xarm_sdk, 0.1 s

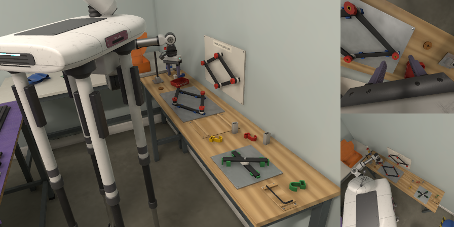R 707 -93 132, 1 -2 -100, 20 98 -1, 60. Base. Camera -803 -767 723, 80 38 -47, 39 -92 -9
arm.set_servo_cartesian([706.7, -93.1, 132.1, -179.2, 0.7, 168.5])
arm.set_gripper_position(466)
base.move(0.0, 0.0, 0.0)

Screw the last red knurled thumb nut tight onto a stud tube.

arm.set_servo_cartesian([687.7, -72.4, 161.1, -179.4, 0.3, 168.0])
base.move(-0.2, -0.1, 0.0)
